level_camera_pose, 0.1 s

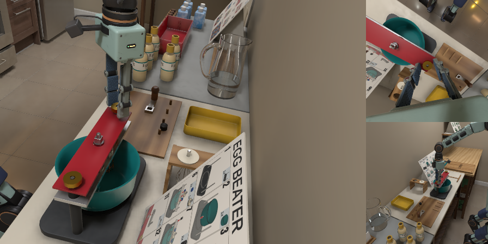R -88 377 555, 0 100 -1, -59 1 81, 41. Base. Camera 1380, 9 59 80, 99 -15 0
R478594389500600499441501581041 B500500500

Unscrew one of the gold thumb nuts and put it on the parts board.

R478594389500600500486500599041
